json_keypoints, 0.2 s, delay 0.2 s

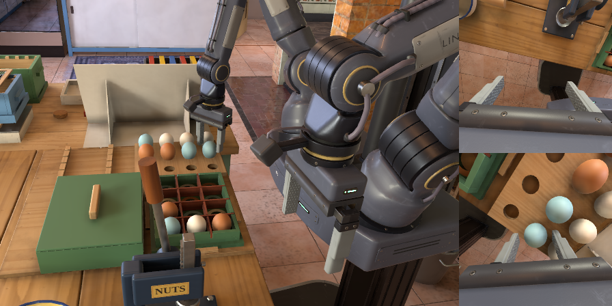R 271 -319 63, 0 0 -100, 59 -80 0, 58. L 327 302 269, 0 0 -100, 0 -100 0, 110. Base. Camera 593 659 631, -32 -81 -50, -94 33 6
{"right": {"points": [271.1, -319.0, 183.1, 248.3, -287.6, 63.0, 294.6, -350.4, 63.1]}, "left": {"points": [327.6, 301.8, 388.8, 327.4, 236.7, 268.8, 327.4, 366.7, 268.7]}, "base": [0.0, 0.0, 0.000]}

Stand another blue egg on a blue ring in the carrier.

{"right": {"points": [271.0, -319.1, 183.9, 254.2, -296.3, 63.8, 288.3, -342.0, 63.9]}, "left": {"points": [327.6, 301.7, 388.8, 327.5, 236.6, 268.8, 327.5, 366.6, 268.7]}, "base": [0.0, 0.1, 0.000]}
